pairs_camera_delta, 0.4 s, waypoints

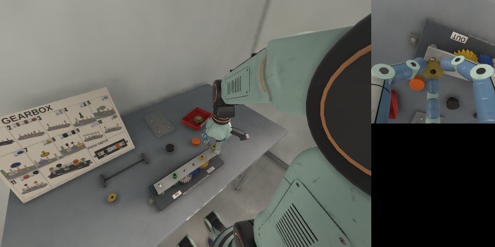R 117 92 576, 0 72 70, -90 30 -32, 23, tips 0 -19 146, 17 10 146, -17 10 147. Base. Camera 569, 0 -72 -69

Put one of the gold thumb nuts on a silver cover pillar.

position x=+0 y=+7 z=+7 grip=-14 thumb thumb_x=+0 thumb_y=+13 thumb_z=-6 index index_x=-16 index_y=-9 index_z=-8 middle middle_x=+16 middle_y=-10 middle_z=-9 | base forward=-1 left=+0 turn_left=+0.0
